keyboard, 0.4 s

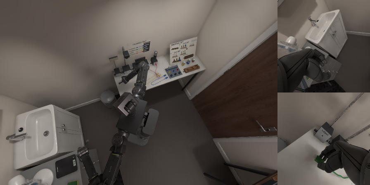R -191 1369 753, 0 100 0, -31 0 95, 12, tips 13 26 104, 20 50 105, 5 50 105, -8 34 49, -18 34 44. L -469 1166 -57, 19 98 0, 98 -19 0, 26, tips 13 -20 104, 20 -59 105, 5 -59 105, -9 -34 56, -18 -33 50. Base. Camera 2239, 1 92 39, 100 -1 0

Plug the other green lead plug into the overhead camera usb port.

R> d39 r41 w14 x12 ring 0 1 -2
